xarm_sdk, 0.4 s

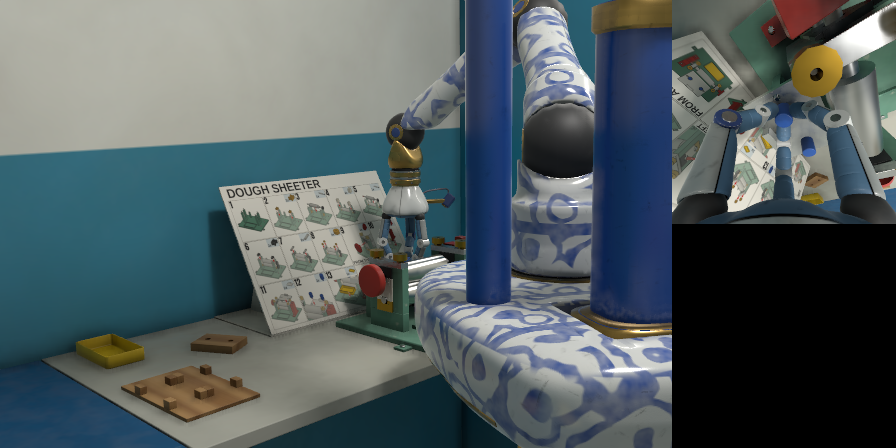R 543 87 107, 0 1 -100, -88 48 0, 15, tips 0 -16 146, 13 8 146, -14 8 146. Base. Camera -885 474 407, 97 -17 -15, -18 -98 -3
arm.set_servo_cartesian([543.2, 87.2, 107.5, 179.7, 0.8, -118.4])
arm.set_gripper_position(92)
arm.move_thumb(0.0, -15.6, 145.9)
arm.move_index(13.2, 7.8, 145.9)
arm.move_middle(-14.1, 7.6, 145.9)
base.move(0.0, 0.0, 0.0)

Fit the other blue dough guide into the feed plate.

arm.set_servo_cartesian([543.2, 87.2, 100.8, 179.8, 0.8, -118.4])
arm.set_gripper_position(1)
arm.move_thumb(0.0, -5.4, 140.9)
arm.move_index(0.0, 0.8, 138.7)
arm.move_middle(-0.8, -0.4, 138.6)
